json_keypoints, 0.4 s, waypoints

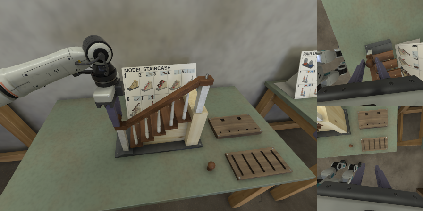R 389 -380 1078, 0 0 -100, 1 -100 0, 38. L 490 200 958, 0 0 -100, 99 13 0, 40. Base. Head 6 43. Camera 152 9 1360, 73 8 -68, 11 -99 0
{"right": {"points": [389.8, -379.9, 1197.5, 389.1, -350.8, 1077.5, 389.4, -409.3, 1077.6]}, "left": {"points": [490.3, 200.1, 1078.2, 519.6, 204.3, 958.1, 460.3, 196.5, 958.2]}, "base": [0.0, 0.0, 0.000], "head": [0.106, 0.752]}

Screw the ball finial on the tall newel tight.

{"right": {"points": [389.9, -380.0, 1197.5, 389.2, -350.9, 1077.5, 389.5, -409.4, 1077.6]}, "left": {"points": [490.5, 199.8, 1077.2, 500.0, 201.7, 957.2, 480.3, 198.2, 957.2]}, "head": [0.105, 0.755]}
